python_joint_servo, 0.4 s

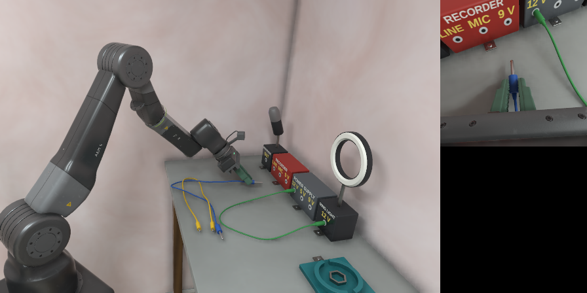R joints 4 44 88 -65 39 103, 676 -201 853, 36 -59 -72, -85 -52 1, 14. Torso joints 325. Base. Camera -183 -654 1373, 77 52 -39, 58 -81 6
arm.servo_j([0.075, 0.771, 1.530, -1.127, 0.674, 1.804])
arm.gripper.move(0.014)
torso.move(0.325)
base.move(0.000, 0.000, 0.000)

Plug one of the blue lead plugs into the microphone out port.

arm.servo_j([0.003, 0.752, 1.397, -0.970, 0.684, 1.530])
arm.gripper.move(0.000)
